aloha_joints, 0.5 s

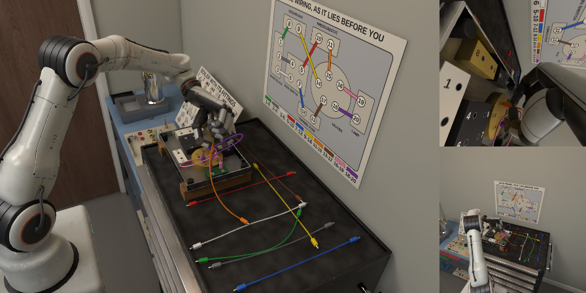R joints -35 34 85 -92 114 22, 574 121 89, -40 -69 -60, 86 -51 0, 0, tips 23 55 153, 27 79 155, 9 62 96, -14 57 85, -30 57 77. Torso joints 527. Base. Camera 238 -651 740, 34 72 -60, 91 -42 0
[-0.619, 0.591, 1.483, -1.606, 1.997, 0.392, 0.00, 0.023, 0.055, 0.153, 0.027, 0.079, 0.155, 0.009, 0.062, 0.096, -0.014, 0.057, 0.085, -0.030, 0.057, 0.077, 0.527, 0.000, 0.000, 0.000]

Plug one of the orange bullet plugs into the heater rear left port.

[-0.624, 0.604, 1.489, -1.599, 1.992, 0.409, 0.00, 0.027, 0.074, 0.143, 0.029, 0.061, 0.145, 0.009, 0.063, 0.089, -0.014, 0.060, 0.080, -0.030, 0.059, 0.072, 0.527, 0.000, 0.000, 0.000]
